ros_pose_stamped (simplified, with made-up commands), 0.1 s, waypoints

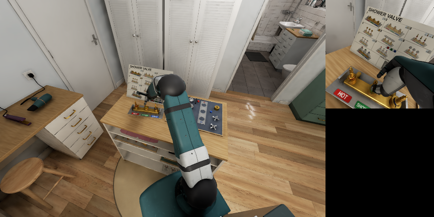R 724 7 106, 16 37 -91, 84 -53 -7, 13, tips 15 27 124, 15 67 126, 7 43 74. Base. Head -21 46. Camera -10 144 774, 66 -25 -71, -37 -93 -1
pose: {position: {x: 0.7236, y: 0.0067, z: 0.1061}, orientation: {x: -0.861, y: -0.465, z: -0.160, w: 0.130}}
gripper: {position: 0.0128}
thumb: {thumb_x: 0.0151, thumb_y: 0.0273, thumb_z: 0.1243}
index: {index_x: 0.0151, index_y: 0.0669, index_z: 0.1258}
middle: {middle_x: 0.0066, middle_y: 0.0431, middle_z: 0.0741}
base: {forward: 0.0000, left: 0.0000, turn_left: 0.000}
head: {pan: -0.374, tilt: 0.805}

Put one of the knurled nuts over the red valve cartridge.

pose: {position: {x: 0.7236, y: 0.0067, z: 0.1261}, orientation: {x: -0.862, y: -0.462, z: -0.164, w: 0.131}}
gripper: {position: 0.0130}
thumb: {thumb_x: 0.0152, thumb_y: 0.0274, thumb_z: 0.1243}
index: {index_x: 0.0151, index_y: 0.0665, index_z: 0.1257}
middle: {middle_x: 0.0066, middle_y: 0.0430, middle_z: 0.0740}
base: {forward: -0.0003, left: 0.0000, turn_left: 0.000}
